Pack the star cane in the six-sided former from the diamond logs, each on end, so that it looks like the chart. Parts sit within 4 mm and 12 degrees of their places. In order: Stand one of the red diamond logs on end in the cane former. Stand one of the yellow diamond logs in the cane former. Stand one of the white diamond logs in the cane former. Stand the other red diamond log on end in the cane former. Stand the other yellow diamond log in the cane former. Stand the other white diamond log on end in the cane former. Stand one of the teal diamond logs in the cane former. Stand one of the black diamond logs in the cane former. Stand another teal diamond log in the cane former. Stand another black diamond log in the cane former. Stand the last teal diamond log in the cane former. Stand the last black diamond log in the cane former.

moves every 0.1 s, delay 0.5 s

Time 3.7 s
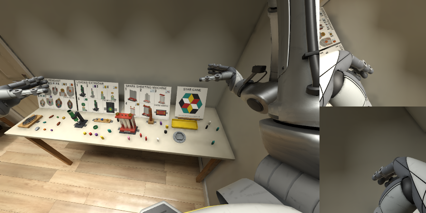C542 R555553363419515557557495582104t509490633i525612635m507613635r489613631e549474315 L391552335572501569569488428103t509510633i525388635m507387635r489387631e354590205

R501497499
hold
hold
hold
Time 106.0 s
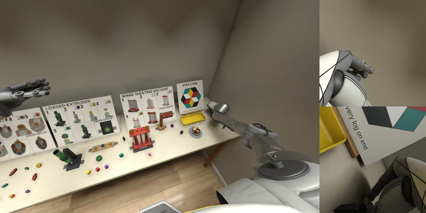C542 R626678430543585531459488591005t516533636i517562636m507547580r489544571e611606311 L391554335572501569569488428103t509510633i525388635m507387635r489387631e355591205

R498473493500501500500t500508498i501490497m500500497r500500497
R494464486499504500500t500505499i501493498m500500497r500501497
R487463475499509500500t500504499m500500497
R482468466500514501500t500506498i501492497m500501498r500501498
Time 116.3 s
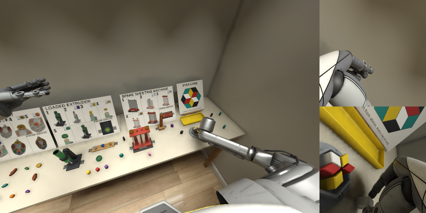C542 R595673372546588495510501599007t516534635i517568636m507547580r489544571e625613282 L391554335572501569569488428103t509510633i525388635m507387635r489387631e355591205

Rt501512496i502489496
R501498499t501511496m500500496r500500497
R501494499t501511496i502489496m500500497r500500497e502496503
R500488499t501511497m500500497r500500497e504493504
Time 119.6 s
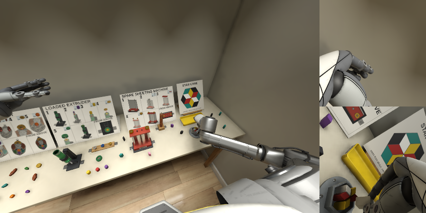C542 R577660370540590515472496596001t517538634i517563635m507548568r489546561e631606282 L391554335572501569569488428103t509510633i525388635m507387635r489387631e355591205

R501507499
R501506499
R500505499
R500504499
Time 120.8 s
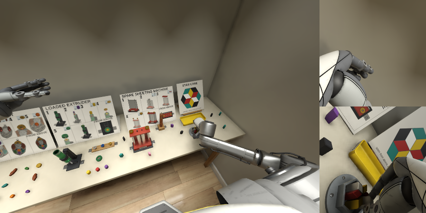C542 R577668370538591516473495596001t517538634i517563635m507548568r489546561e629611279 L391554335572501569569488428103t509510633i525388635m507387635r489387631e355591205

Rt500497500i500503500
Ri500504500
Ri500504500
Rt500499500
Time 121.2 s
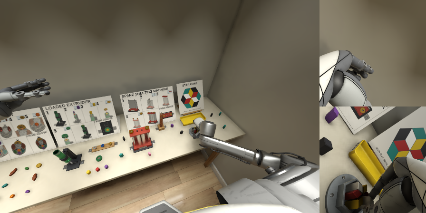C542 R577668370538591516473495596004t516537634i517564635m507548568r489545561e629611279 L391554335572501569569488428103t509510633i525388635m507387635r489387631e355591205

R500499499
R500495499i500499500
R500491499t500499500m500499503r500499502
R501487497i499499500m500499507r500499505
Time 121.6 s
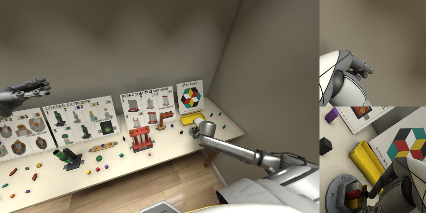C542 R577668370538591516473495596008t516534634i517567635m507548568r489546561e629611279 L391554335572501569569488428103t509510633i525388635m507387635r489387631e355591205

R500485492500499500500i499500500m500499508r500498507e507490502
R495484480500497499500m500500504r500499506
R488484468500495499500m499500502r500500504
R477486462499493499500m499500502
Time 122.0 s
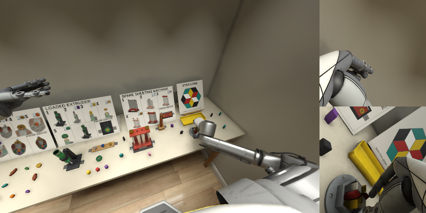C542 R577667370538591516473494596009t516533634i517568635m507548568r489545561e629610279 L391554335572501569569488428103t509510633i525388635m507387635r489387631e355591205

R468489463499492499500r500500502
R461491467499493499500m500500502
R457493469499493499500m500500502e483520506
R455495472500492499500m500500502e478522510
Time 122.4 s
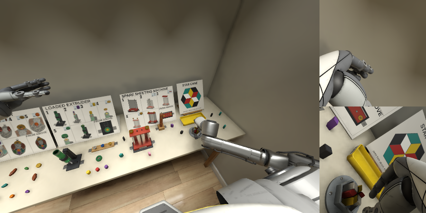C542 R575661364538591517470494595009t516533634i516568635m507547575r489543569e632606278 L391554335572501569569488428103t509510633i525388635m507387635r489387631e354591204

R454496474500492499500m500500502e473526511
R453496475499493499500e468528512
R453496476499493499500m500501501e464528512
R452498477499493499500e462527512
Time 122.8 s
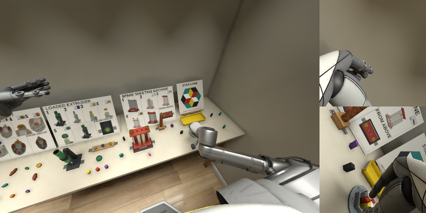C542 R561656350537590521460496591009t516533634i516569635m507547577r489544571e631609275 L391554335572501569569488428103t509510633i525388635m507387635r489387631e354591205

R452499479499493500500e459526512
R452499480500493500500e457524512
R452499481500493499500e456522512
R452499482500493499500e454518511
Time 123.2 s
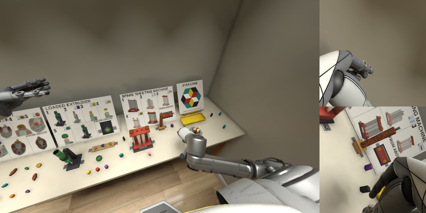C542 R541655339536590525450496586009t516533634i516569635m507546579r489544571e621620279 L391554335572501569569488428103t509510633i525388635m507387635r489387631e355591205

R451500482499492500500e454516510
R451501483499492500500e454514509
R451502484500493500500e454511508
R451502486500493500500e455507507
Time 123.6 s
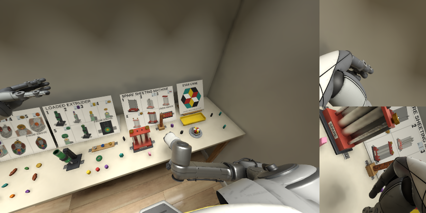C542 R520654330535589529441497581009t516533634i516569635m507547580r489544571e603631283 L391554335572501569569488428103t509510633i525388635m507387635r489387631e355591205

R451502487500493500500e456505506
R451503488500492500500e457503506
R451504489500492500500e458501505
R451505491499492500500e459499505
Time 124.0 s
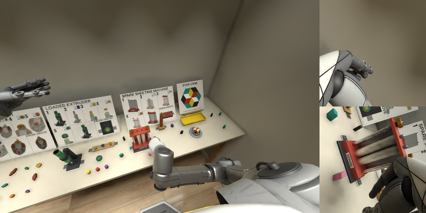C542 R499655323533589532432498574009t516533634i516569635m507547580r489544571e584639288 L391554335572501569569488428103t509510633i525388635m507387635r489387631e355591205

R451506493499493500500e460496505
R451508496500492500500
R451510500500492501500
R455513507500492501500
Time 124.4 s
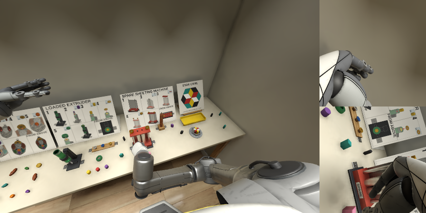C542 R477656318530588536425499566009t516533634i516569635m507547580r489544571e564641290 L392554335572501569569488428103t509510633i525388635m507387635r489387631e355591205

R460515512500493501500
R473515515500494501500
R486514515500496501500
R496509510
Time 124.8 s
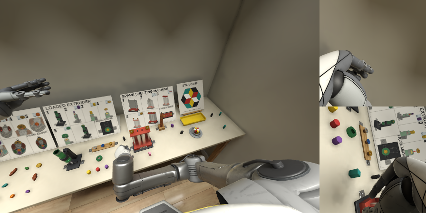C542 R455660316528588539418501557009t516533634i516569635m507547580r489544571e546640292 L392554335572501569569488428103t509510633i525388635m507387635r489387631e355591205

hold
hold
hold
hold
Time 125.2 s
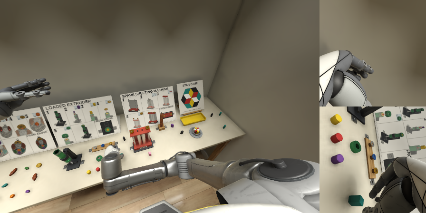C542 R439666321525587542413501550009t516533634i516569635m507547580r489544571e535637295 L392554335572501569569488428103t509510633i525388635m507387635r489387631e356591205

hold
hold
R502499500
hold
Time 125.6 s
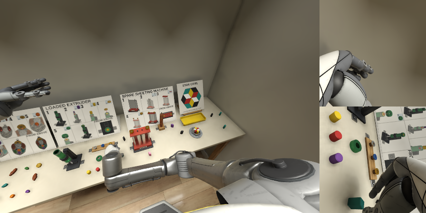C542 R438668323524588542413501549009t516533634i516569635m507547580r489544571e534636296 L392554335572501569569488428103t509510633i525388635m507387635r489387631e355591205

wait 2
R502503500e502499504
R502507500500499501500
R502509500
R501508499
R501507499
